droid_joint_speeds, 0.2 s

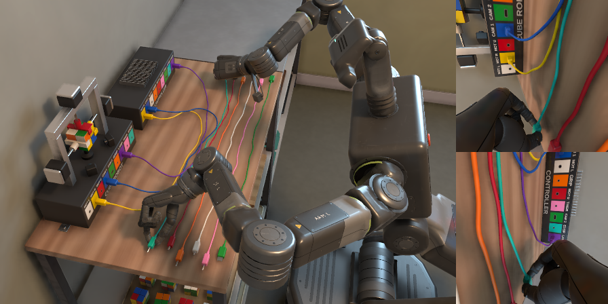R joints 139 54 -123 123 40 -82 40, 583 -329 24, 24 -73 -64, 95 32 0, 1, tips 15 35 124, 16 59 125, 7 44 71, -10 40 64, -21 39 57. L joints 132 50 -116 115 43 -94 44, 592 348 23, 5 77 -64, -100 6 0, 1, tips 15 -35 124, 16 -58 125, 6 -44 72, -10 -40 64, -21 -39 58. Torso joints 92. Base. Camera 275 922 930, 16 -69 -70, -97 -23 0

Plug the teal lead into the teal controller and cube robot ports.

[0.26, 0.32, 0.12, 0.01, 0.24, 0.57, -0.76, 1.00, 0.001, 0.008, -0.005, 0.001, -0.004, -0.005, 0.000, 0.001, -0.012, 0.000, 0.000, -0.013, 0.000, 0.005, -0.008, 0.27, 0.16, 0.10, 0.22, 0.08, 0.45, -0.56, 1.00, 0.002, -0.011, -0.003, 0.001, 0.006, 0.000, 0.000, -0.001, -0.012, 0.000, 0.000, -0.008, 0.002, 0.005, -0.006, 0.000, 0.000, 0.000, 0.00]
